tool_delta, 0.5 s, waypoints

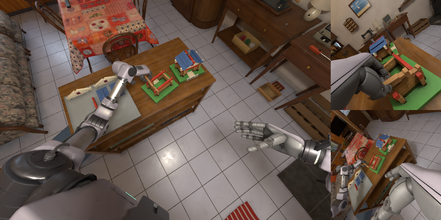R 269 410 65, -94 33 -3, 18 59 79, 96, tips 15 -12 123, 26 105 124, 5 106 125, -16 106 122, -40 102 103. L -123 694 500, 12 99 7, -82 14 -56, 8, tips 14 -34 124, 21 -57 125, 5 -57 125, -12 -43 55, -28 -40 51. Base. Head 30 69. Camera 837, 0 93 36, 100 0 0

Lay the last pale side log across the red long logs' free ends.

R500500500t500500500r500500500 L513375528500497487492t503475489i499513495m500511494r500500500l500500500 B500500500
